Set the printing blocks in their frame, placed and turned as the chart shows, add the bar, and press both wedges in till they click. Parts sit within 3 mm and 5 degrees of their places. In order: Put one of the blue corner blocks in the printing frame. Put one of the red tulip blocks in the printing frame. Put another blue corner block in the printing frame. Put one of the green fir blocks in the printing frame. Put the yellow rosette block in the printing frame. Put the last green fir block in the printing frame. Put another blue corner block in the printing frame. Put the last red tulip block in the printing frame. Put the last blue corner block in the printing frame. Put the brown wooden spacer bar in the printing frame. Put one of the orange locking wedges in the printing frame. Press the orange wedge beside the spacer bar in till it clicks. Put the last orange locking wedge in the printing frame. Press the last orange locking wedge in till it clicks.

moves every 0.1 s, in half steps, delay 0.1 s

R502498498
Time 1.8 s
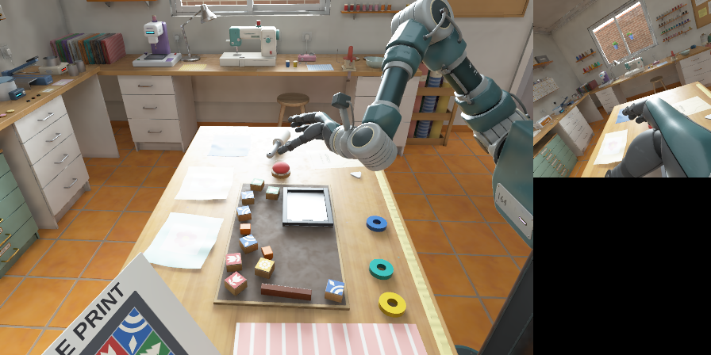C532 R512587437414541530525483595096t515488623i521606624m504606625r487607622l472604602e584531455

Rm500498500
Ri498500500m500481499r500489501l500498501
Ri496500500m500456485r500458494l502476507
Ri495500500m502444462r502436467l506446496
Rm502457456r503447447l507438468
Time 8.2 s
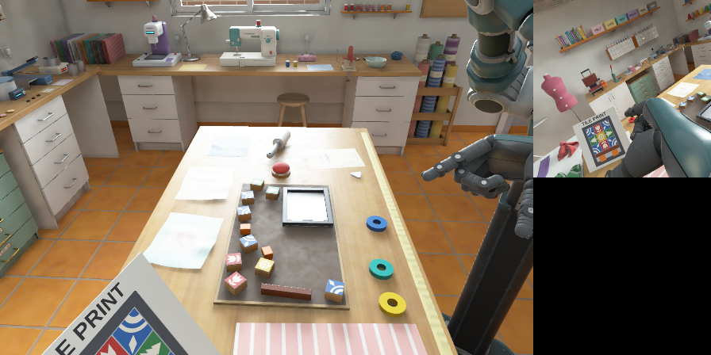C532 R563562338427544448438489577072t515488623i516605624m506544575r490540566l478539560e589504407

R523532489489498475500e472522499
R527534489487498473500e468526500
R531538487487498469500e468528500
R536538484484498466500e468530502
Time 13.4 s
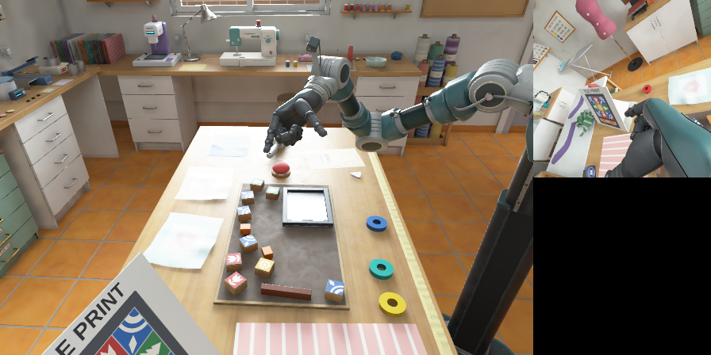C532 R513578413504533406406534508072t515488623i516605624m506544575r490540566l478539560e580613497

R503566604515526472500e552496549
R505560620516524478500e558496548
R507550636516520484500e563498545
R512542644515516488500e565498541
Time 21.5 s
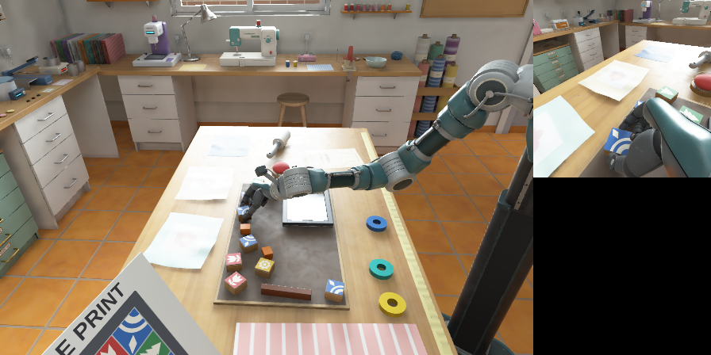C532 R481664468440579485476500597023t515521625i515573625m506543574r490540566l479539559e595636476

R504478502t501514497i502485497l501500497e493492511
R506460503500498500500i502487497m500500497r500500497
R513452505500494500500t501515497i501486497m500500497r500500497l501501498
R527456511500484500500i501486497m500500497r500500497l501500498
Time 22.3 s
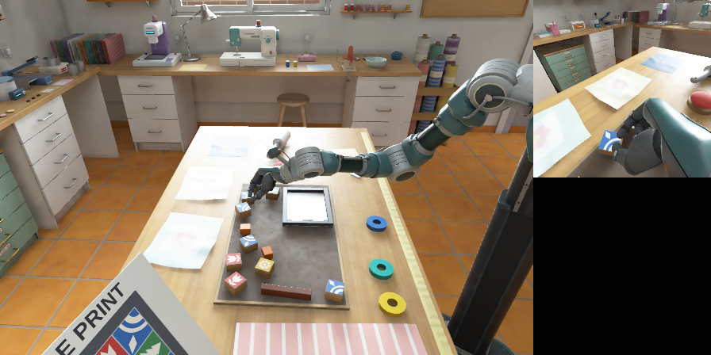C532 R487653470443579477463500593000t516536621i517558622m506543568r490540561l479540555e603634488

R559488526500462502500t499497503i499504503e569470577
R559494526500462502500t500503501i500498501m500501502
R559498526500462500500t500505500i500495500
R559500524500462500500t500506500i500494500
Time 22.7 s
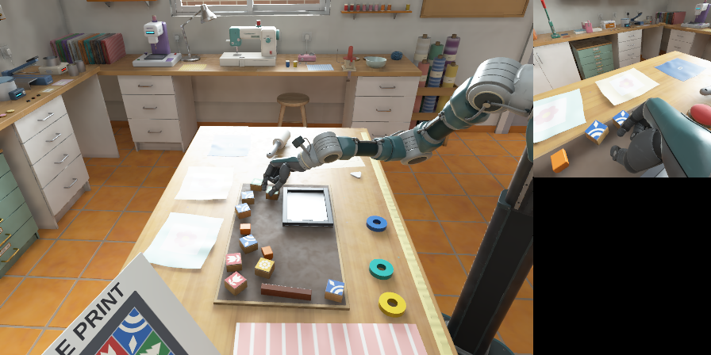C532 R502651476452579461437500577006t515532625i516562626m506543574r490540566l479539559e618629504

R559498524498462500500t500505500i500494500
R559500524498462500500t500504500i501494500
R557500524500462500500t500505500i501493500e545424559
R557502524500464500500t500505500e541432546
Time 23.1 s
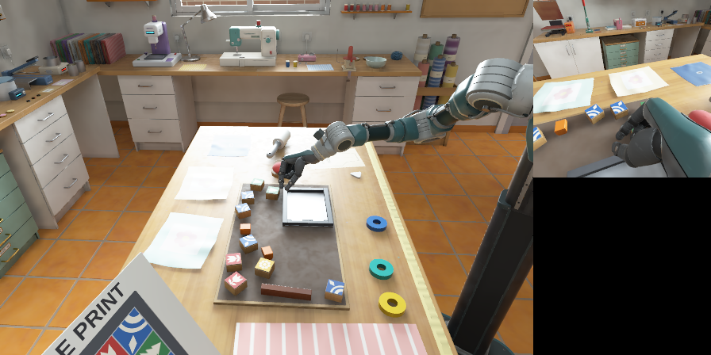C532 R513650481463579451420500560000t515538625i516557626m506543574r490540566l479539559e631616518

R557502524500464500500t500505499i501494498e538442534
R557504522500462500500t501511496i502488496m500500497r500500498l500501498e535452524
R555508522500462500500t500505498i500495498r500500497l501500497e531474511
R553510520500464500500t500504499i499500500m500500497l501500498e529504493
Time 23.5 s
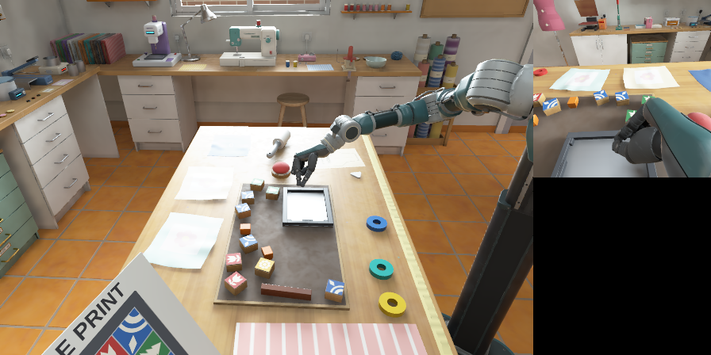C532 R527651486479579442406500533000t515540625i517550625m506544574r490540566l478539559e640604525

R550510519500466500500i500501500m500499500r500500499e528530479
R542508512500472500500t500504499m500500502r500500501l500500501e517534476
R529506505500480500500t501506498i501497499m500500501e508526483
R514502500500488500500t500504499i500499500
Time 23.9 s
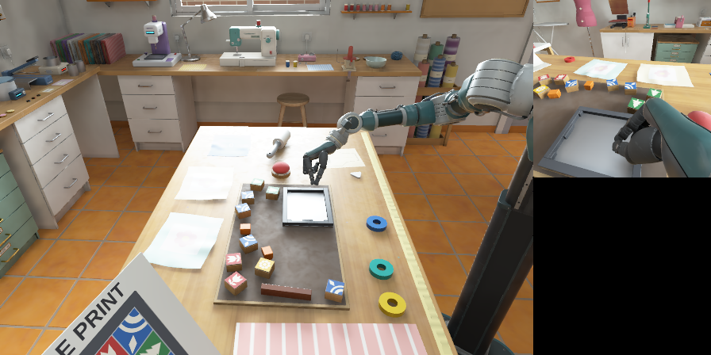C532 R538653491493579439401500511000t515540625i517551625m506543572r490540563l479539557e647607522

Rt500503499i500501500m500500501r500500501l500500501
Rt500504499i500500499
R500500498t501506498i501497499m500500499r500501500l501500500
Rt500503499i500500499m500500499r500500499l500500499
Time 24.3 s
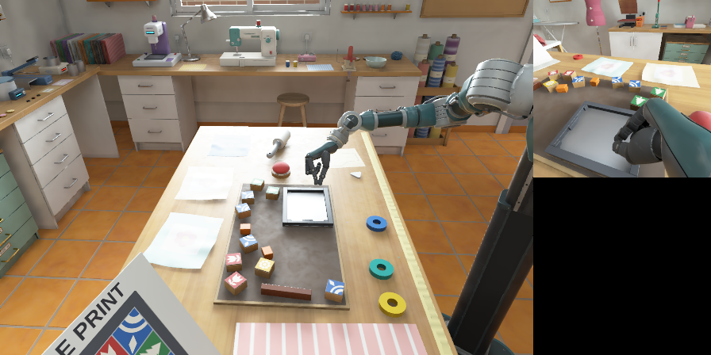C532 R539653491497579439400500505000t515540625i517550625m506543572r490540565l479539558e647609521

Ri500501500m500501500r499500500l501500500
Rm500500501r500500501l500500501
Rt500503499i500502500m500500502
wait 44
Ri500501500
hold
hold
Ri500502500
hold
hold
hold
hold
hold
hold
hold
hold
hold
hold
hold
hold
hold
hold
hold
hold
hold
hold
hold
hold
hold
hold
hold
hold
hold
hold
hold
R491498495500506500500t500503499e493508495
R481494490502512500500t500502499i500503501e491516491
R466490484504522500500t500496499i499508501r500500501e484534480
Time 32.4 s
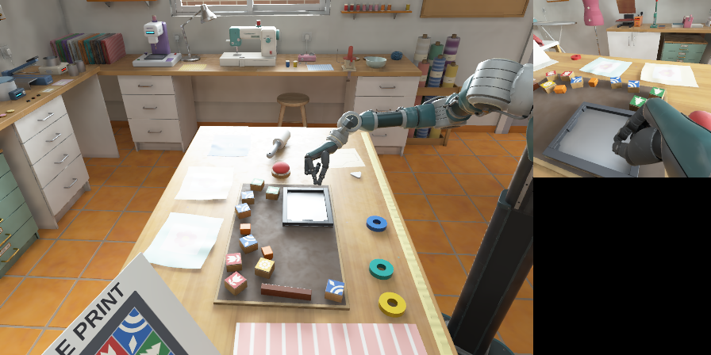C532 R538653491495579439400500508000t514539625i518550625m506543574r490541565l479539559e647609521

R453488479506530499500t500500499i499505500e477550470
R447488478506534497500t500495500i498509500e466548469
R445488476506536497500t500498500i499505500
R443490476506536499500t500493500i498511500
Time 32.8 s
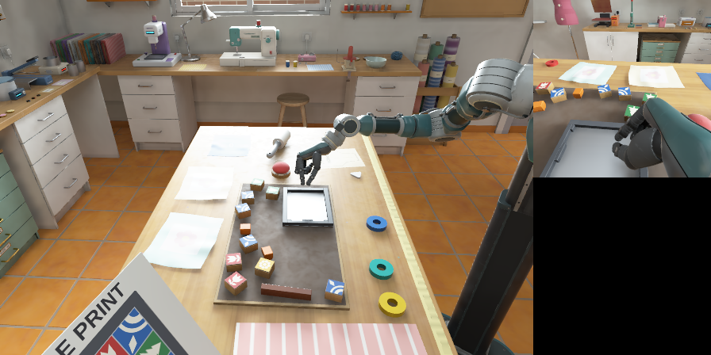C532 R529652488485581443403501526000t514537624i517554626m506543574r490540566l479539559e643618516

R443494476506536499500t501490500i499511499
R443498476506536497500t500485500i499515499
R441498476506536497500t500484500i499515499
R441498476506536497500
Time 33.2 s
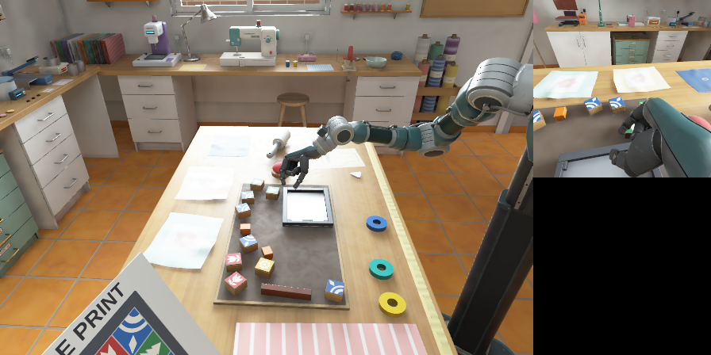C532 R515650483471583453415501553018t515524624i515570625m506544574r490540566l479539559e632626508

R443498476506536495500i500506500
R443500476506536495500
R441500478504536498500
R441504478504538498500t501500500i500499500
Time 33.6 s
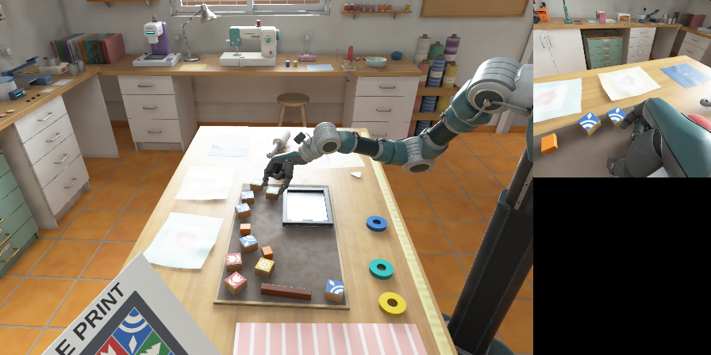C532 R502651479463586464432501573030t514516624i515578625m506544574r490540566l479539559e618634497

R443510478504536496500
R445514476504536496500
R447516480504532496500e428494448
R460510484504526496500e441490462
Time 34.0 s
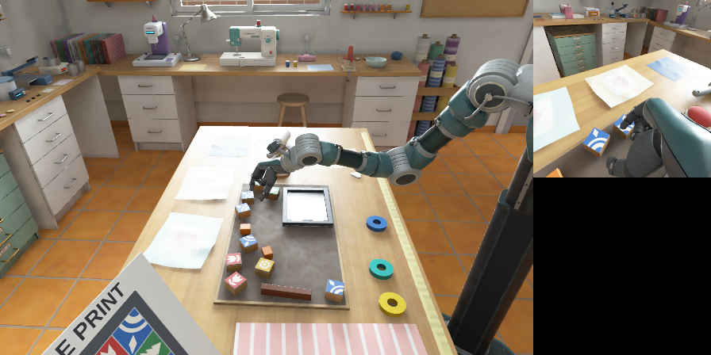C532 R490653475457587476453501588030t515516624i515577625m506544574r490540566l479539559e602636484

R475506491502518498500
R489502495
R500500498500502500500
hold
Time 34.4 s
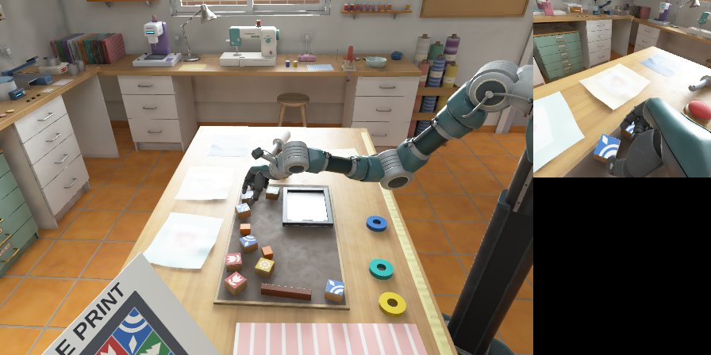C532 R484655473456588482463500593030t515516624i515577625m506544574r490540566l479539559e594635477

hold
R498504498
R493512495
R487522491
R485530490
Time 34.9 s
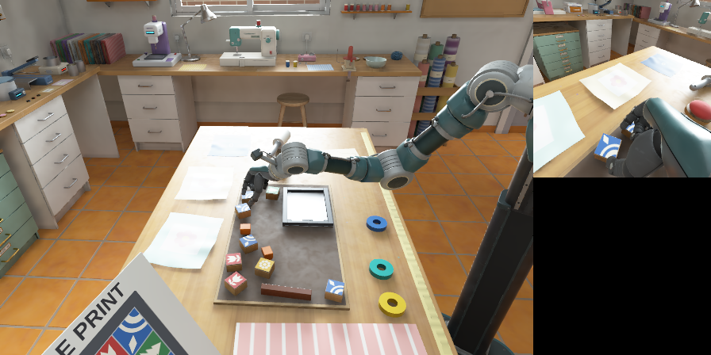C532 R483656473457588482463500593030t515516624i515577625m506544574r490540566l479539559e593635477

R487530491
R493528495t500502500i500498500
R498518498t500505500i500495500
R502510500
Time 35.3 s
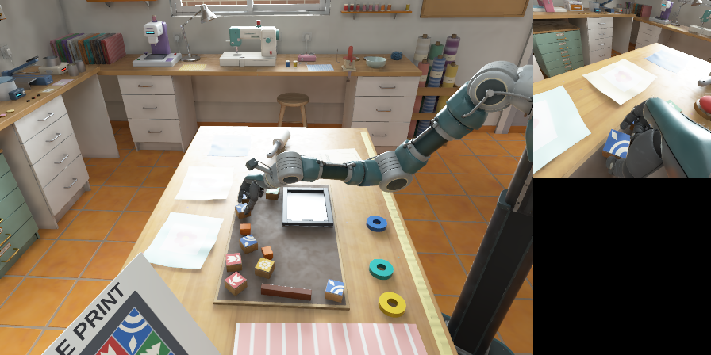C532 R480663471457588482463501593029t515516624i515577625m506544574r490540566l479539559e591635474

R504504500502500502500t500504500i500495500
Rt500503500i500495500
R504500500500500500500t500499500i500501500
R502498502t500504499i501495499r500500499
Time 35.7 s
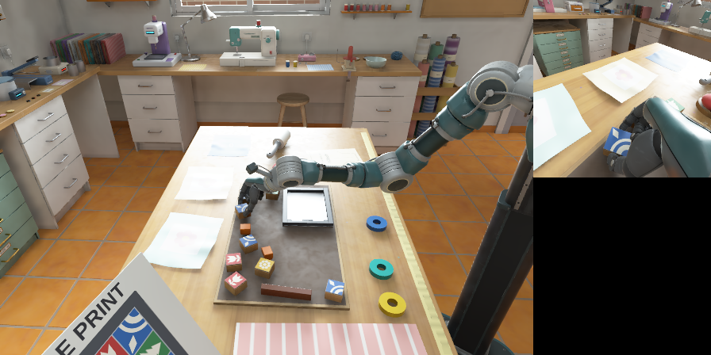C532 R480664471456588483463499593023t515520624i515573625m506543574r490540566l479539559e592635474

Rt500509499i501490498m500500497r500500497l500500498
Rt501514498i502485497
Ri501487497m500500497r500500497l501500497
R504492500t501515497i501486497m500500497r500500497
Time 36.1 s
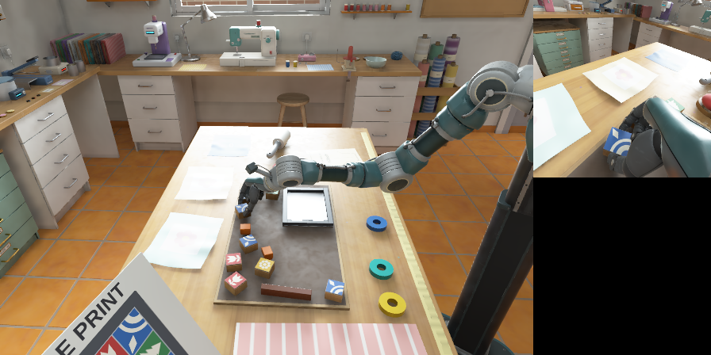C532 R480664471456588483463500593022t515521624i515571625m506543572r490540564l479539558e592635474

R504484500m500500497l501501498
R504470502500498500500m500500497r500500497l500500498
R508456503500496500500m500500497r500500497l500500498
R521452508500490500500e509492529
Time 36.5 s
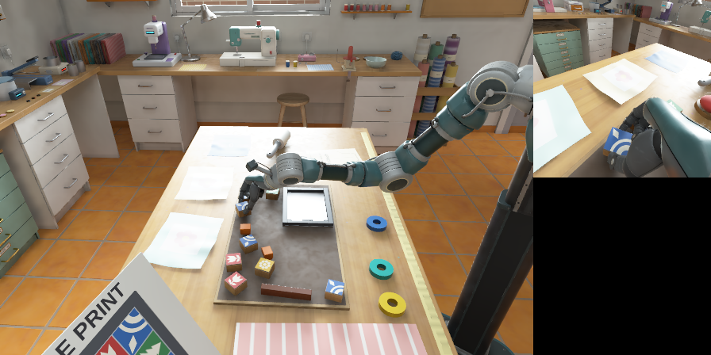C532 R480662471457588482462500593021t515521624i515571625m506544568r491540561l479540555e592635474

R540458514500480500500m500500497r500501497l500501498
R555466520500470500500
R565474523500466500500
R567482523500464500500m500501498r499501499l500501499
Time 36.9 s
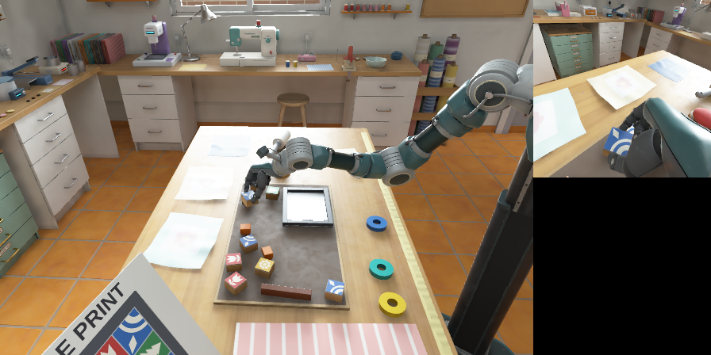C532 R487653474459588477450500587021t515522624i515571625m506544565r491541558l479540553e598635483

R569490523500462500500
R569494525500462500500e574484566
R567496525500462500500m500501499r500501499l500501499e574478566
R567498523498462500500e571472561
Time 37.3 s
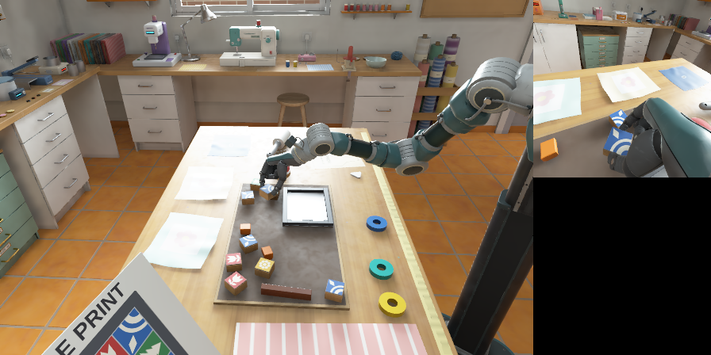C532 R500651478466589468431500573021t515522624i515571625m506544563r490542557l478541552e613633496

R567500523498462500500
R567500523500462500500
R567500523500462500500
R567502521500464500500
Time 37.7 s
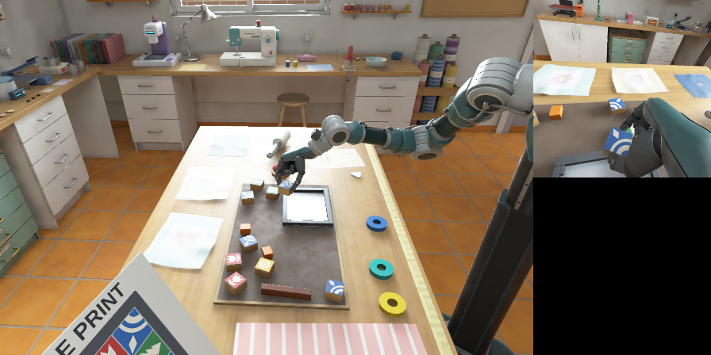C532 R516650483477589459412500548022t515522624i515571625m506545563r490543556l478542551e628627507

R567506521500464500500
R565510521500464500500
R563512521498464500500e544474515
R552510516498468500500e534494498
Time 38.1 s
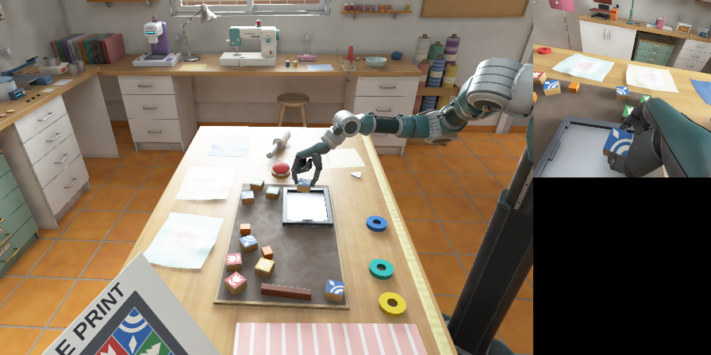C532 R530652488489589455403500524022t515522624i515571625m506545563r490543556l478542551e641617516

R539508510500476500500e520498498
R523504504500486500500
R510502501
hold
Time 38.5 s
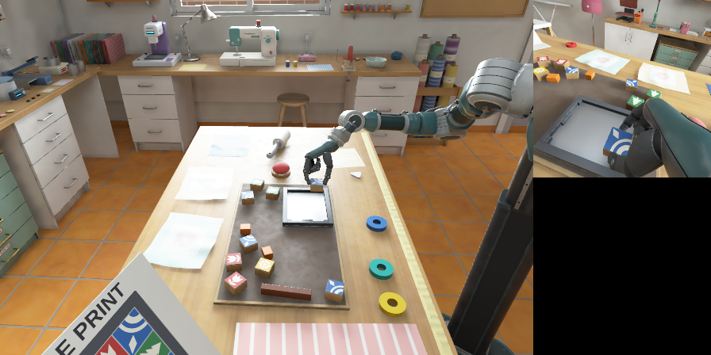C532 R539653491497588453400499506022t515522624i515571625m506545563r490543556l478542551e647616516

hold
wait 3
R499500494
R499500492
hold
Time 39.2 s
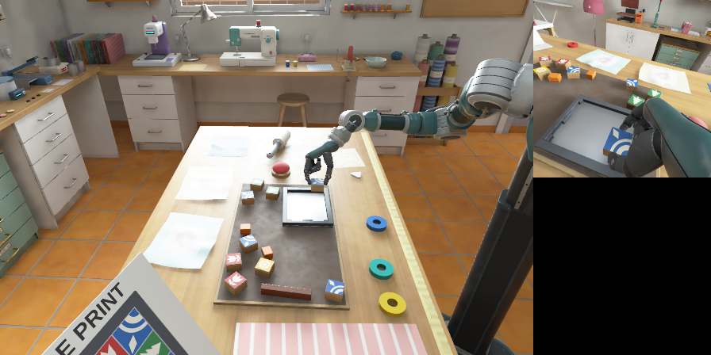C532 R539653491497588453400500506022t515522624i515571625m506545563r490543556l478542551e647616516

hold
Rt500514497
hold
R500504498
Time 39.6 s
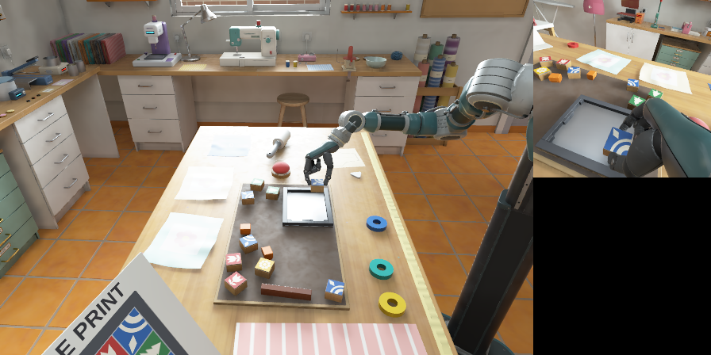C532 R539653491497588453400499506022t515522624i515571625m506545563r490543556l478542551e647616516

R502512498502498500500
R502522498
R502530498500498500500
R502530500
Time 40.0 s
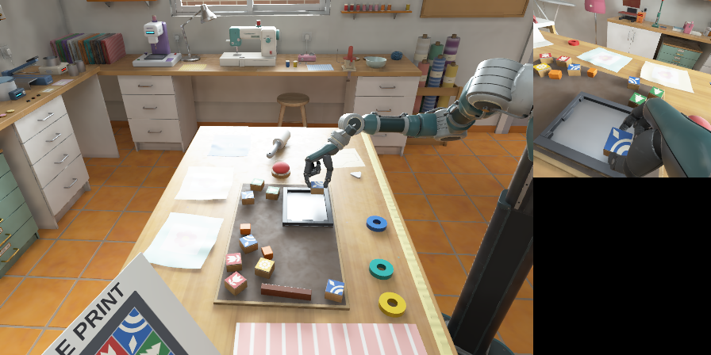C532 R539657491497588453400500505022t515522624i515571625m506545563r490543556l478542551e647617515

R504528500
R506520501
R508510503t500511498i502488498
R509502505t500504499i501496499
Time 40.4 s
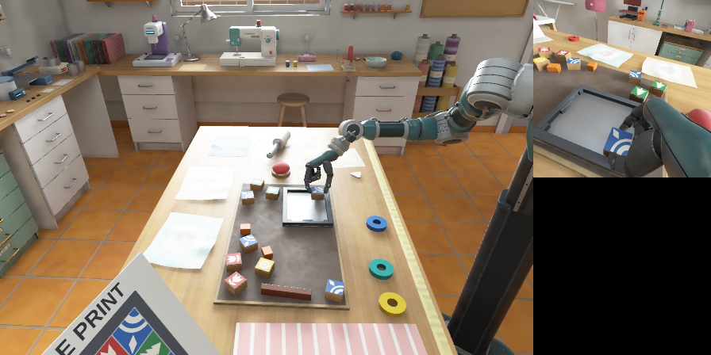C532 R540662491498588453400499504022t515522624i515571625m506545563r490543556l478542551e648619514

R509500505t500499500i500501500
hold
Rt500498500i500501500
Rt500497500i500501500
Rt500496500i500502500
